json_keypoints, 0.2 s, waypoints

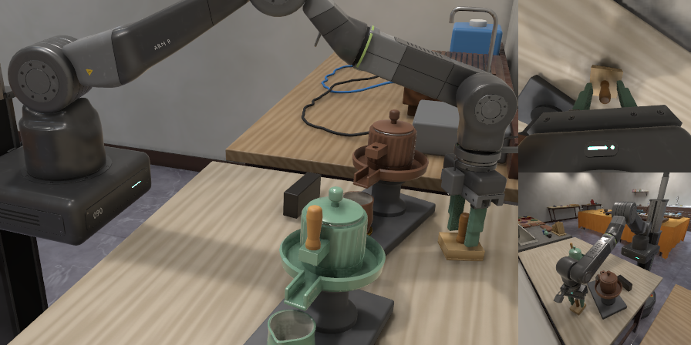R 784 86 839, 0 0 -100, 52 -85 0, 44. Base. Camera 740 -809 1310, -31 86 -40, 94 34 1
{"arm": {"points": [784.1, 86.3, 958.9, 767.2, 113.5, 838.8, 801.0, 58.6, 839.0]}, "base": [0.0, 0.0, 0.000]}

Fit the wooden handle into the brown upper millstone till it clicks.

{"arm": {"points": [784.1, 86.4, 959.0, 777.8, 96.5, 839.0, 790.6, 75.7, 839.0]}, "base": [-0.1, -0.2, 0.000]}
